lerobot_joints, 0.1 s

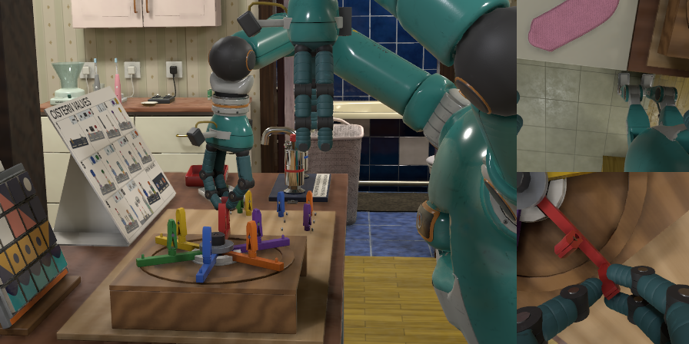R joints 142 59 -97 103 115 -83 110, 482 -98 141, 5 -4 -100, 75 -65 7, 0, tips 0 -8 144, 12 11 146, -12 8 146. L joints 169 94 -97 108 -48 116 -35, 344 296 324, 0 0 -100, 0 -100 0, 126, tips 0 75 145, 12 -74 147, -12 -74 147. Torso joints 392. Base. Camera 353 1223 466, 6 -98 -20, -100 -6 -2
{"right_j1.pos": 142.1, "right_j2.pos": 58.9, "right_j3.pos": -97.0, "right_j4.pos": 103.0, "right_j5.pos": 114.6, "right_j6.pos": -82.9, "right_j7.pos": 110.0, "right_grip.pos": 0, "right_thumb_x.pos": 0.0, "right_thumb_y.pos": -7.8, "right_thumb_z.pos": 144.3, "right_index_x.pos": 11.5, "right_index_y.pos": 11.3, "right_index_z.pos": 146.4, "right_middle_x.pos": -11.5, "right_middle_y.pos": 8.2, "right_middle_z.pos": 145.6, "left_j1.pos": 168.8, "left_j2.pos": 94.0, "left_j3.pos": -97.2, "left_j4.pos": 108.0, "left_j5.pos": -48.1, "left_j6.pos": 116.0, "left_j7.pos": -35.2, "left_grip.pos": 100, "left_thumb_x.pos": 0.0, "left_thumb_y.pos": 75.1, "left_thumb_z.pos": 145.4, "left_index_x.pos": 11.5, "left_index_y.pos": -74.1, "left_index_z.pos": 146.5, "left_middle_x.pos": -11.5, "left_middle_y.pos": -74.1, "left_middle_z.pos": 146.5, "t1.pos": 392.2, "forward.pos": 0.0, "left.pos": 0.0, "turn_left.pos": 0.0}

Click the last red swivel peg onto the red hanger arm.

{"right_j1.pos": 142.1, "right_j2.pos": 58.8, "right_j3.pos": -97.0, "right_j4.pos": 102.9, "right_j5.pos": 114.7, "right_j6.pos": -83.0, "right_j7.pos": 109.9, "right_grip.pos": 0, "right_thumb_x.pos": 0.0, "right_thumb_y.pos": 3.1, "right_thumb_z.pos": 139.4, "right_index_x.pos": 11.5, "right_index_y.pos": -0.7, "right_index_z.pos": 141.5, "right_middle_x.pos": -11.5, "right_middle_y.pos": -0.7, "right_middle_z.pos": 141.7, "left_j1.pos": 168.9, "left_j2.pos": 93.9, "left_j3.pos": -97.2, "left_j4.pos": 108.0, "left_j5.pos": -48.1, "left_j6.pos": 116.0, "left_j7.pos": -35.2, "left_grip.pos": 100, "left_thumb_x.pos": 0.0, "left_thumb_y.pos": 75.1, "left_thumb_z.pos": 145.4, "left_index_x.pos": 11.5, "left_index_y.pos": -74.1, "left_index_z.pos": 146.5, "left_middle_x.pos": -11.5, "left_middle_y.pos": -74.1, "left_middle_z.pos": 146.5, "t1.pos": 392.3, "forward.pos": -0.1, "left.pos": 0.0, "turn_left.pos": 0.0}
